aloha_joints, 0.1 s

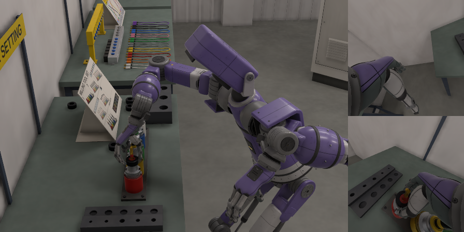R joints 124 64 -98 124 68 -61 82, 485 -158 155, -13 35 -93, 97 -13 -19, 51, tips 17 14 125, 24 79 125, 6 80 125, -10 43 56. L joints 103 117 -47 128 98 -73 27, 335 429 322, 0 0 -100, -99 -17 0, 96, tips 15 12 123, 21 -106 124, 4 -106 125, -13 -107 122. Torso joints 386. Base. Camera 922 1281 1217, -34 -79 -50, -91 40 -1
[1.804, 2.048, -0.823, 2.230, 1.705, -1.281, 0.464, 1.00, 0.015, 0.012, 0.123, 0.021, -0.106, 0.124, 0.004, -0.106, 0.125, -0.013, -0.107, 0.122, 2.161, 1.115, -1.717, 2.161, 1.185, -1.061, 1.434, 0.53, 0.017, 0.014, 0.125, 0.024, 0.079, 0.125, 0.006, 0.080, 0.125, -0.010, 0.043, 0.056, 0.386, 0.000, 0.000, 0.000]

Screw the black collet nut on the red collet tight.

[1.804, 2.048, -0.824, 2.229, 1.704, -1.281, 0.464, 1.00, 0.015, 0.012, 0.123, 0.021, -0.106, 0.124, 0.004, -0.106, 0.125, -0.013, -0.107, 0.122, 2.139, 1.109, -1.689, 2.008, 1.502, -0.940, 0.786, 0.56, 0.017, 0.012, 0.125, 0.024, 0.081, 0.125, 0.006, 0.081, 0.125, -0.010, 0.042, 0.059, 0.386, 0.000, 0.000, 0.000]
